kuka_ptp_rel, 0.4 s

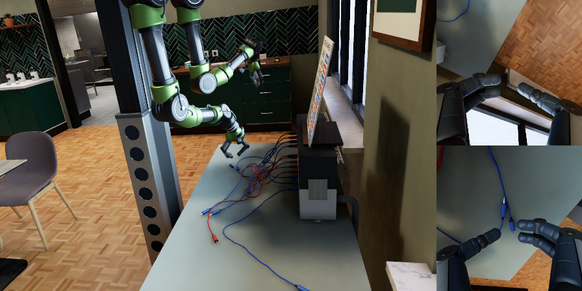R joints -72 -2 78 -27 -48 -122, 226 158 70, -12 6 -99, -87 -48 7, 24, tips 0 -21 129, 12 20 130, -12 20 131. L joints 46 -3 121 -34 -95 -115, 316 540 320, 15 5 -99, -46 89 -2, 24, tips 0 21 130, 12 -20 130, -12 -20 130. Torso joints 831. Base. Camera 510 -1214 679, -24 90 -36, 97 21 -11

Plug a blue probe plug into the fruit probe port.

R: PTP_REL {A1 -0.31, A2 0.88, A3 -3.28, A4 -0.84, A5 2.44, A6 0.91}
R: GRIP(24.5)
L: GRIP(24.1)
